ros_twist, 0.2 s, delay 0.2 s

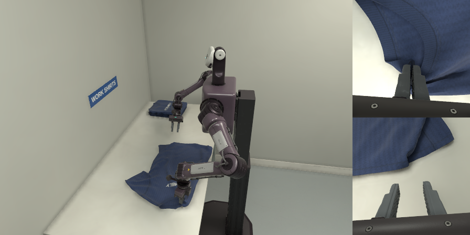R 403 -333 884, 2 55 -83, 100 -3 0, 36. L 213 337 831, 10 -3 -99, -27 -96 0, 3. Base. Camera -23 1327 1909, 21 -86 -47, -97 -22 -4

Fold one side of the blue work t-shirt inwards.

right_twist: {linear: {x: 0.049, y: 0.011, z: -0.017}, angular: {x: 0.04, y: 0.00, z: 0.04}}
right_gripper: {position: 0.036}
left_twist: {linear: {x: 0.000, y: 0.000, z: 0.000}, angular: {x: 0.00, y: 0.00, z: 0.00}}
left_gripper: {position: 0.000}
cmd_vel: {linear: {x: 0.000, y: 0.000}, angular: {z: 0.00}}
